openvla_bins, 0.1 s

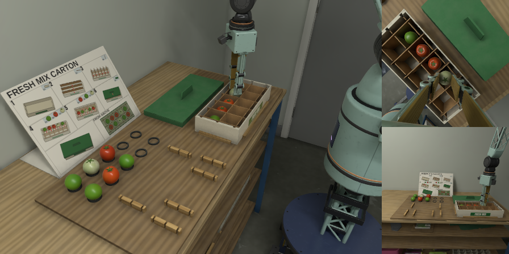R 182 -165 1266, 0 82 58, -20 -56 80, 40. Base. Camera 695, 1 -82 -58

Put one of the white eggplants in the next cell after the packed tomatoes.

128 128 128 128 128 128 73 128 128 128
